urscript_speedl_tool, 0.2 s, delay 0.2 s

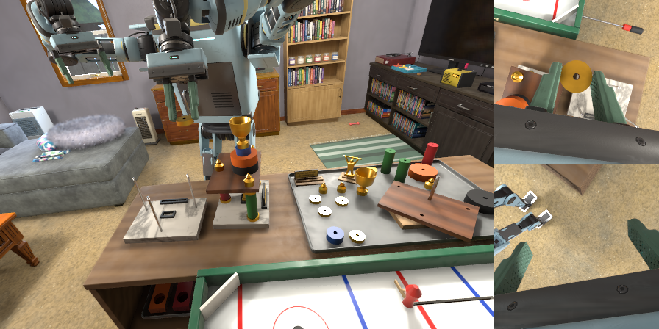R -518 100 800, 19 97 -18, -66 -1 -75, 110. L -146 151 468, 1 87 -49, -100 0 -3, 34. Base. Camera 1301, -5 52 85, 100 10 0

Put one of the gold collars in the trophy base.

speedl(in_tool([0.000, 0.000, 0.000, 0.00, 0.00, 0.00]), a=5) # right
rq_move(0) # right
speedl(in_tool([-0.058, 0.136, 0.088, 0.00, 0.00, 0.00]), a=5) # left
rq_move(180) # left
set_base([0.001, -0.001, 0.00])
